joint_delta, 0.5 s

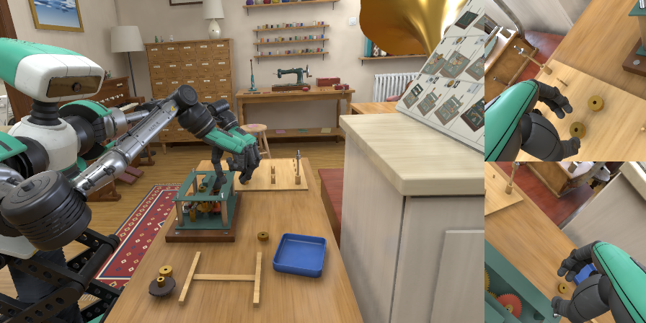R joints 107 36 -68 101 64 -88 50, 602 -68 140, -1 0 -100, 98 19 -1, 29, tips 15 25 124, 24 69 125, 7 69 125, -10 40 66, -21 40 59. L joints 107 67 -83 103 84 -59 12, 608 250 53, 0 0 -100, -90 44 0, 36, tips 15 -21 124, 24 -72 125, 7 -72 126, -10 -40 66, -21 -39 59. Torso joints 114. Base. Camera 689 -790 435, -8 94 -33, 100 7 -6

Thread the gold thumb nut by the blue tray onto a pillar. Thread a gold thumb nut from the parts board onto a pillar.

R415538501397514655280501t500500500i500501500m500500500r500500500l500500500 L500500500500500500500501t500500500i500500500m500500500r500500500l500500500 B500500500
